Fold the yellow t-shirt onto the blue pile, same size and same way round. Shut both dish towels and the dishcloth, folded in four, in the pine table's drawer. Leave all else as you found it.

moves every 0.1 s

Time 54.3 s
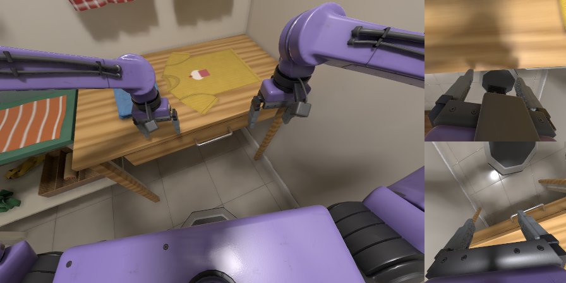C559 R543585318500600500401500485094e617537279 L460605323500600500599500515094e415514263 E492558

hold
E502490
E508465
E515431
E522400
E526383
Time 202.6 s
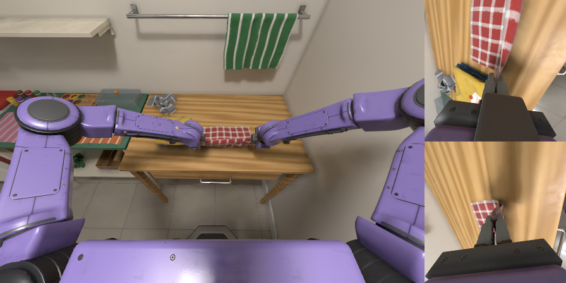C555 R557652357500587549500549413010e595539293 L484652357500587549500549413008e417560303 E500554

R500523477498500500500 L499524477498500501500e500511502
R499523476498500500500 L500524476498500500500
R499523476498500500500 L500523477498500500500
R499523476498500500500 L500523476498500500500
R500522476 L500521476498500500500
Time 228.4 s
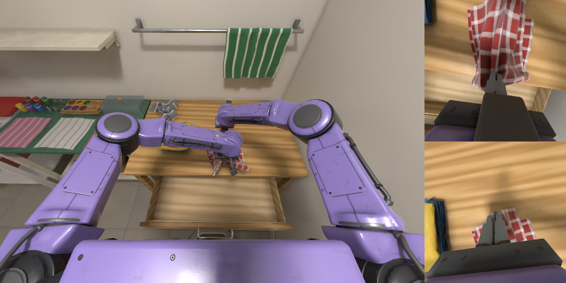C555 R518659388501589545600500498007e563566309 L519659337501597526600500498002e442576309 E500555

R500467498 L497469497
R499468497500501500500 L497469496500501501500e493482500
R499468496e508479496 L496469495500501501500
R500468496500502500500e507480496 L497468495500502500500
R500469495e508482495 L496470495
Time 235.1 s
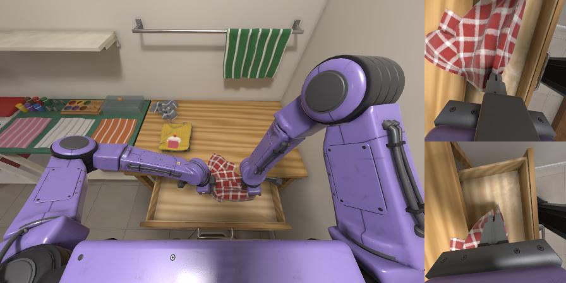C555 R550670301524597500500500400003e552535297 L501673305525597505501505400002e410589300 E500554

hold
hold
hold
hold
hold
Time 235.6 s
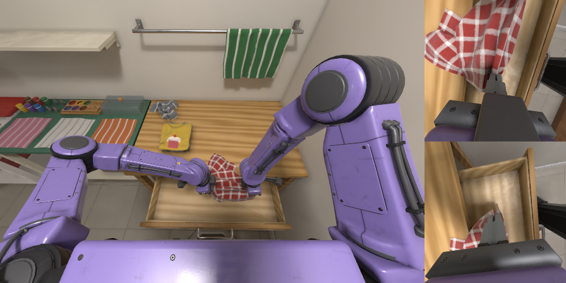C555 R550670301524597500500500400003e552535297 L501673305525597505501505400002e410589300 E500554

hold
hold
hold
R499508499500500501500
R497516497500500503500e493513506
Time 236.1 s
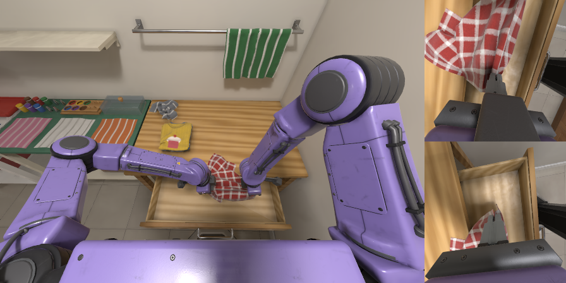C555 R550671301524597500500500400003e552535297 L501673305525597505501505400002e410589300 E500554

R494528495500500505500e497524513
R492535494500500507500e499531516
R490541492500500508500e505538519
R490541492500500509500e512540519
R491535493500500508500
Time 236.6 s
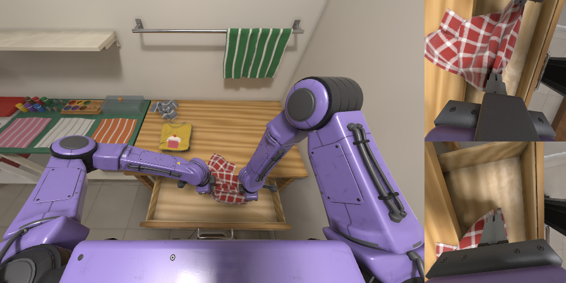C555 R547684299516599500500500400003e552547303 L501673305525597505501505400002e410588300 E500554

R493527495
R496516497501500504500
hold
hold
hold
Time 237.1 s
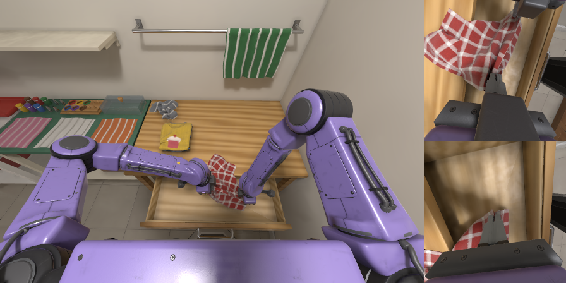C555 R545691298510600500500500400003e557555306 L501673305525597505501505400002e410588300 E500554

R500500500
hold
hold
R500500500500500500518
hold
hold
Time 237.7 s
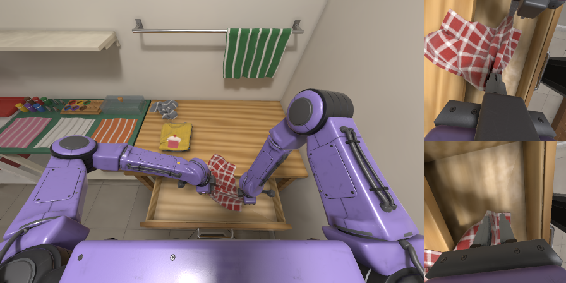C555 R545692298510600500500500400021e557555306 L501673305525597505501505400002e410589300 E500554

hold
R500500500500500500522
hold
hold
hold
